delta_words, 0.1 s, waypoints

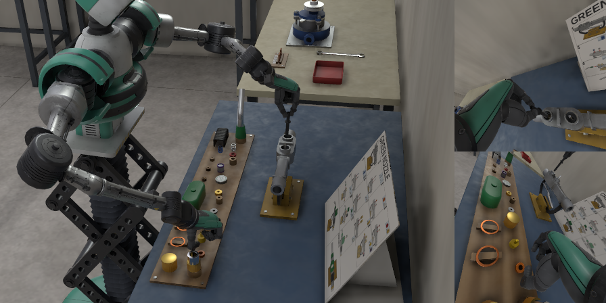R -96 1126 1345, 3 100 3, 71 -4 71, 19, tips 16 23 106, 17 71 107, 7 44 74, -10 40 66, -22 39 60. L 154 927 1702, 6 100 2, -95 6 -32, 0, tips 16 -38 124, 16 -57 126, 7 -45 63, -10 -42 56, -22 -42 51. Base. Camera 1969, -2 53 85, 100 3 0

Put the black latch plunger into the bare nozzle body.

R left 8 down 21 near 10 ccw 2 close 1t500500501i500500500m500500500r499500500l500500500 L right 0 tipaway 0 open 1t502485494i503515494r500500500l500500500 B500500499
